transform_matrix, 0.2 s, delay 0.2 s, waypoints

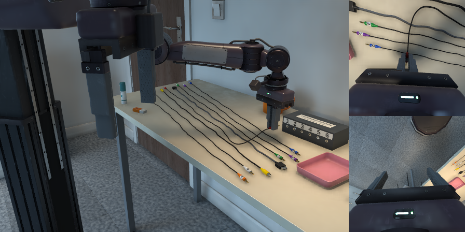R 382 -341 312, 0 0 -100, 0 100 0, 110. L 554 280 49, 0 0 -100, -71 71 0, 8. Base. Camera 553 -681 444, -29 89 -36, 95 30 -4
right matrix: -1.000 0.000 -0.002 0.382 0.000 1.000 0.002 -0.341 0.002 0.002 -1.000 0.312; gripper: 0.110
left matrix: -0.706 -0.708 -0.002 0.554 -0.708 0.706 -0.003 0.280 0.004 0.000 -1.000 0.049; gripper: 0.008
base: 0.000 0.000 0.000

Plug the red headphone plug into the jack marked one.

right matrix: -1.000 0.000 -0.001 0.382 0.000 1.000 0.001 -0.341 0.001 0.001 -1.000 0.312
left matrix: -0.649 -0.761 0.001 0.570 -0.761 0.649 0.000 0.304 -0.001 -0.001 -1.000 0.034; gripper: 0.000
base: 0.001 0.000 -0.001
